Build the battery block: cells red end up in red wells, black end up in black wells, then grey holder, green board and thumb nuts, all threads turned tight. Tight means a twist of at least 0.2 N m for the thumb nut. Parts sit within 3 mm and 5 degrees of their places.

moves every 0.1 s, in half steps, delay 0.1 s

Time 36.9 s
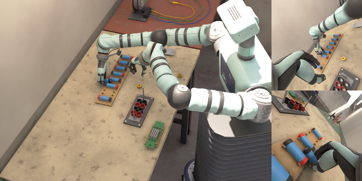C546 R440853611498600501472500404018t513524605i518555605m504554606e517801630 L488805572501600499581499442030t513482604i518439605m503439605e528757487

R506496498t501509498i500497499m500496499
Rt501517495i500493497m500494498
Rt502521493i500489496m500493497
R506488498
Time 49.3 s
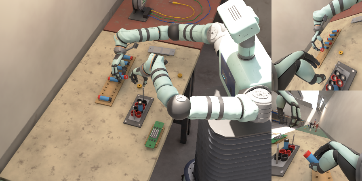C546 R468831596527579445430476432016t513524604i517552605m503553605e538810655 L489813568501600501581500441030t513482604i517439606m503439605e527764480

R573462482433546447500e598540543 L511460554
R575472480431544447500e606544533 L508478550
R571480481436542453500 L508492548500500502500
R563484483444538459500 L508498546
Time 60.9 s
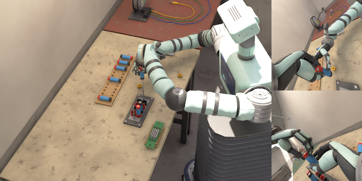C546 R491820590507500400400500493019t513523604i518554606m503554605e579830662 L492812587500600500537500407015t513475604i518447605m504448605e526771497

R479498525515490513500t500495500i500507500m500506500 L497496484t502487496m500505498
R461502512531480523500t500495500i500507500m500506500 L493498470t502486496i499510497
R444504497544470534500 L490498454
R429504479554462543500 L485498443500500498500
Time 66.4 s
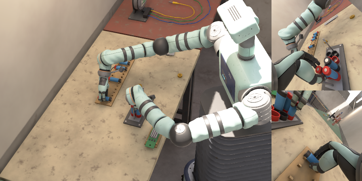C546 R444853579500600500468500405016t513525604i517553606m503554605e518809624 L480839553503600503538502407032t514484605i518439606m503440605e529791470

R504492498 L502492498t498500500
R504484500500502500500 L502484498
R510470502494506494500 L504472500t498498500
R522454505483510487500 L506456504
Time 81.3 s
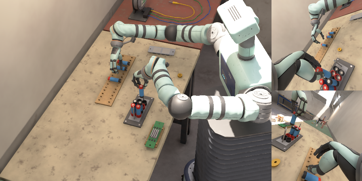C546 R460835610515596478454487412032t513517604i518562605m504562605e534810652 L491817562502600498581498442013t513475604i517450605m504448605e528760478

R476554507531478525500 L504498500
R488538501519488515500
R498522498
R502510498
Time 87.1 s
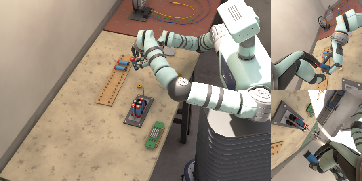C546 R486808591403521488512495401015t512525604i517553605m503553605e573834656 L489792585500600500545500411030t513482605i518439606m504439605e528757496

R521492489502486532500 L499512522500510500500
R512494493501492518500 L501518512500506502500
R506496496500496508500 L502520504500504502500
L502518500
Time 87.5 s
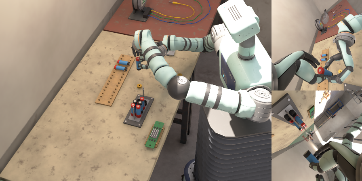C546 R490807589402500478522500402015t512525604i517553605m503553605e581836657 L489796589500600500538500408030t513482605i518439606m504439605e528761502

L502512498
L504506498
L504500498
hold
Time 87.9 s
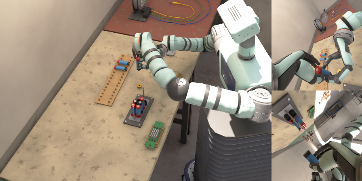C546 R490807589402500478522500402015t512525604i517553605m503553605e582836657 L489799589500600500538500407030t513482605i518439606m504439605e528763502

hold
L502494496t500494500i500506500m500505500
L502490496
L502492496i500506500m500505500
Lt500495500i500506500m500505500
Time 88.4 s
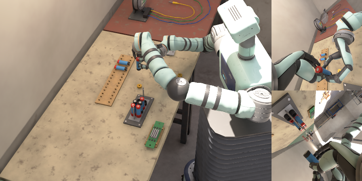C546 R490807589402500478522500402015t512525604i517553605m503553605e582836657 L488798589500600500538500407021t513478605i518444606m504443605e528762502

Li500506500m500505500
Lt500496500i500502500m500505500
Lt500499500i500503499m500501500
Lt500491498i499507498m500502499
Rt501513496i500490497m500495498 Lt501485495i499512496m500504498
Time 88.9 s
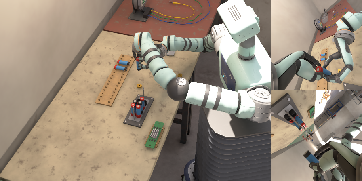C546 R490807589402500478522500402015t512525604i517553605m503553605e582836657 L488798589500600500538500407017t513476605i518447606m504447606e528762502

Rt500504499i500497499m500498499 Li499511496
R506498498500498500500t500499500i500501500m500501500 Lt501485495i500512496m500505498
R512498499500496500500t500499500i500501500m500501500
R520496505502494500500t500499500i500502500m500502500 Lt502484495
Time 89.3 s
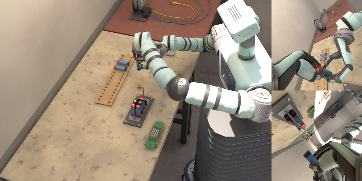C546 R490807589403500477523500403018t512524604i517554606m503554606e582836657 L488798589500600500538500407014t513475604i518448606m503448605e528762502

R533498514502488500500t500498500i500502500m500503500
R541498526500480500500t500494500i500507500m500507500 Li498512496m500505498
R532502544500478494500 L504496492
R515506561499482486500 L501498482
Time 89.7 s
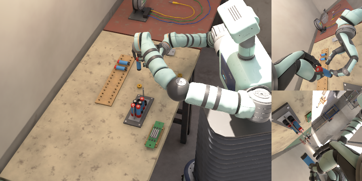C546 R496807592405501468532500405023t512522604i517557606m503558606e588831662 L488798589500600500538500407014t512474604i519448606m503448605e528762502

R485518569501492472500 L498500468
R457532572502504458500 L494502454500500498500
R435542569503516444500 L493504442498500498500
R423550564505526434500i501500500 L493504438
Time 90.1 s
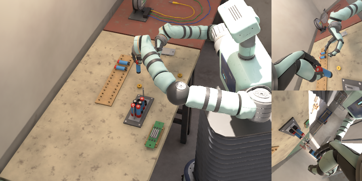C546 R494812607410520462537493407031t512518604i517561606m503562606e589822668 L488799583500600500538500407014t512475605i518448606m503448605e527763495

R421552560506530428500 L495506438498500498500t502483494i499513495m501505498
R425552558508530424500e409386526 L497508444t503482494i499514495
R431550553508532420500 L498514456
R436546549510536417500 L499522470
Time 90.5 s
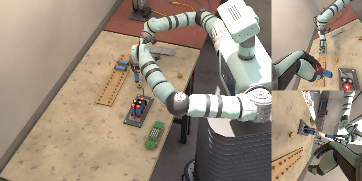C546 R477826621427566479512483402031t512518604i518561606m503562606e573801676 L486801570501600499538498407014t513474604i517448606m503448605e527765484

R442546545510536415500 L499530482
R450546538508534420500 L502534490498500500500
R463544524509526435500 L502536494t502481493m500506498
R475542513508518454500 L504536496
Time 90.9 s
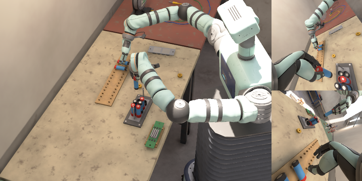C546 R465839632477597496478491403031t512517604i518561606m503562606e549792670 L485808566501600498538498407014t513474605i517448606m503448605e526770480

R488532507505512474500 L506532496t502480493i499515495
R498520500504506490500 L504526496
L504518496
R504500496 L504508496
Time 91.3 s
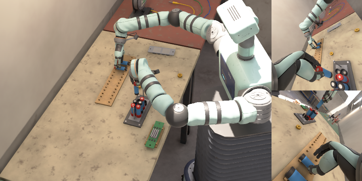C546 R462846635500600500468500405031t512517604i518561606m503562606e540794663 L485816565501600498538498407014t513474604i517448606m503448605e526774479

L502502498
hold
hold
R502496498
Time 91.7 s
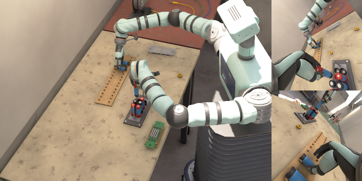C546 R462847634500600501468500405031t512517604i518561606m503562606e539794663 L485817565501600498538497407014t513474604i517448606m503448605e526775479

L504498498
R502502500 L504504498502500500500e500502500
R502508500 L504512498504500502500
R504516502 L504526498506500502500
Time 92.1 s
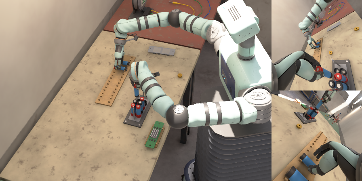C546 R462848634500600500468500405031t512517604i518561606m503562606e539795663 L485819565501600499538498407014t513474604i517448606m503448605e526775479

R504520502498500500500 L504540498508500502500
R502516500 L502548498
R502508498500500500500 L502550498
R502502498 L504544498t501481493m501506497
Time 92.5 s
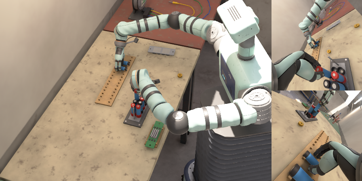C546 R462852635500600499468499405031t512517604i518561606m503562606e539797662 L485828565500600503538502407014t513474604i517448606m503448605e527782477

L504534498
L504526498
L504520500
L502514500
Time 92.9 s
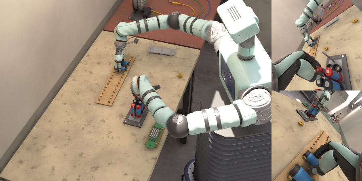C546 R462853635500600500468500405031t512517604i518561606m503562606e539798662 L485836565500600503538502407014t513474604i517448606m503448605e527787477

L502508498
L502502498
hold
hold
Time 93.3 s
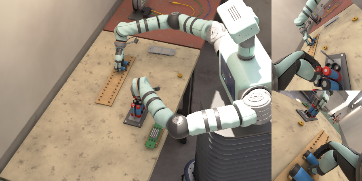C546 R462853635500600500468500405031t512517604i518561606m503562606e539798662 L485838565500600502538502407014t512474604i517448606m503448605e527789478

Rt501502501i500496500m500496500 Lt500485495i500511496m500504498
Rt501504501i500494500m500494500 Lt500495499i500504499m500502500
Ri500494500 Lt500501500i500499500m500499500
Rt500506500i500494500m500494500 Lm500499500
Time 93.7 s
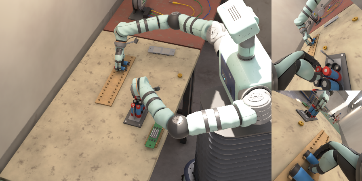C546 R462853635500600500468500405025t513520605i518557606m503558606e539798662 L485838565500600502538502407015t512475605i517448606m503448605e527789478

Rt500506500i500494500m500494500 Lt501501500i500498500m500498500
Rt500506500i500494500m500494500 Lt500502500i500498500m500497500
Rt500503499i500497499m500499499 Lt500505500i499493500m500494500
Rt501510497i499494498m500497498 Lt500507500i500492499m500494500
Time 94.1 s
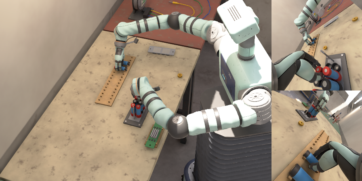C546 R462853635500600500468500405018t513523606i518553606m503553606e539798662 L485838565500600503538502407020t512477605i517445606m503445605e527789478

Rt502517494i499490496m501495497 Lt500505500i501495499
Rt502521493i499487495m501493497
hold
Ri499486495m500492497 Lt501501500m501499500
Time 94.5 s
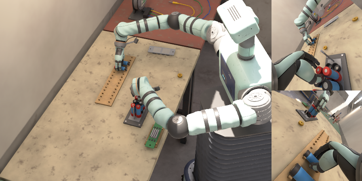C546 R462853635500600500468500405016t513525605i518553606m504553605e539798662 L485838565500600502538502407030t512482605i518439605m503440606e527789478

R504494498
R504486498 L504490498t501502500
R506478496498502498500 L504480498
R511462485490508491500 L504464500500498500500
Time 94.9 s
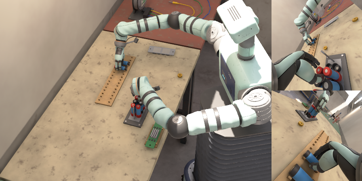C546 R462851635500600500468500405015t513524605i518552605m503553605e539797662 L485837565500600502538502407031t513483605i518439605m504439606e527789478

R519448473477516483500 L504448504500494500500t499500500
R528438459463526472500 L509430514500488500500t499499500
R537436444450534460500e519508511 L511416523500480500500
R545438434440540453500e531538511 L514410533500470500500t500499500
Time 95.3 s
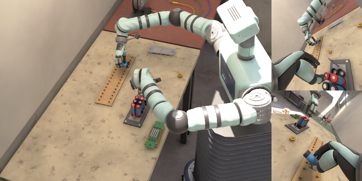C546 R467840627515596477453487413015t513524605i518552605m503552605e541794664 L486825567500600502544502410031t513483605i518439605m504439606e527782478

R551442427435544449500e549566510 L516410541498464500500
R553448427433546449500e562588505 L518424543498466500500
R555456427433546449500e574602496 L518444539500470500500
R556468425433546449500e583604486 L516466537500474500500
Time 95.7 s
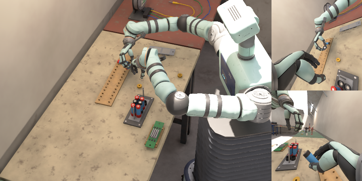C546 R478828610530565430421476444015t513524605i518552605m503552605e552806667 L489808577500600501565501424031t512482605i518439605m504439606e526765486

R554476425433546449500e589592482 L512482533500476500500
R551480429440542455500e583568482 L512494531500478500500
R545484440448534460500e571548486 L513500529500482500500
R534488456463524472500e550528490 L511506521500486500500
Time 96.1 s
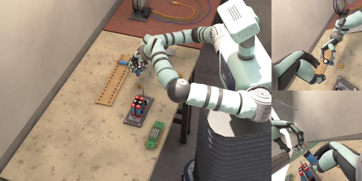C546 R488822594516516403402491482015t513524605i518552605m503552605e570824665 L491805584500600501577500437031t512482605i518439605m504439606e528758496

R521494473477516483500e530518493 L507514514500490500500
R509496486e514510495 L504520508
R504498494496502498500t501520493m500494498e502504498 L504524502
Re500502498 L502516498500500502500
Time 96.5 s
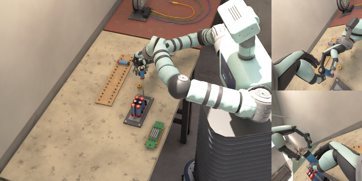C546 R491820589507500400400500493015t513524605i518552605m503552605e578828663 L492810588500600500581500441031t512482605i518439605m504439606e529759501

L502508498
hold
L504498498
hold
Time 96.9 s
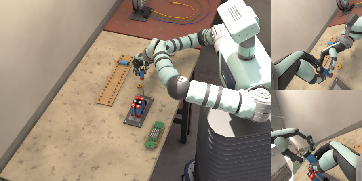C546 R491820589507499400400500493016t512524605i518552605m503553605e578828663 L492812588500600500581500441031t512482605i518439605m504439606e528760501

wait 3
L504496500t500495500i500505500m500506500
L504496502
L504496502t500495500i500505500m500506500
Lt500495500i500505500m500506500
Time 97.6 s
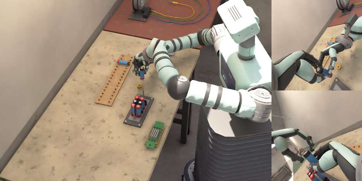C546 R491820589507500400400500493016t512524605i518552605m503553605e578828663 L492812588500600500581500441024t513479605i518442605m504443606e528760501

Lt500496500i500505500m500506500
Lt500496500i500505500m500506500
Lt500499500i500502500m500502499
Lt501492498i500504499m500503498
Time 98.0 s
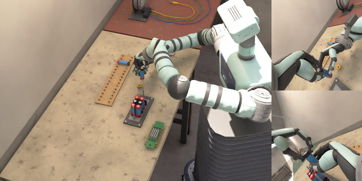C546 R491820589507500400400500493016t512524605i518552605m503553605e578828663 L492812588500600500581500441017t513477605i518447606m504448606e529760501

Rt502516495i500490497m501495498 Lt501484495i499508497m500505497
R502496500t501505499i500497499m500498499 Lt502479493i499511496m500507497
R502496502t500499500i500501500m500501500
R502496508t500499500 Lt501486496i500508497
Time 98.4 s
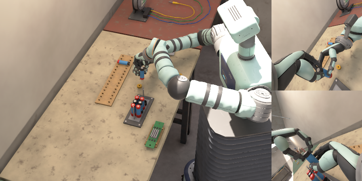C546 R491820589507499400400500493016t512524605i518552606m503553606e578828663 L492812588500600500581500441014t513475605i517448605m504448606e529760501

R501496518502498502500t500498500i500502500m500502500
R496498534508494506500t500498500i500502500m500503500 L504496492
R488498551517490513500t500495500i500506500m500506500 L503496484m500506498
R477502563529480525500t501495500i500507500m500507500 L503498470498500498500
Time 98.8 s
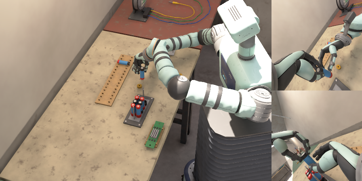C546 R491820594509502400400499491020t512522605i518554606m503555606e578828664 L492812588500600500581500441014t513475605i518448605m503448606e528760501

R469504572544468534500 L506500458
R462504574556462543500 L503500448e498490456
R460504574562458549500 L503500444498500498500
R462504574567454551500 L505502448t501484495i499510497m501507497
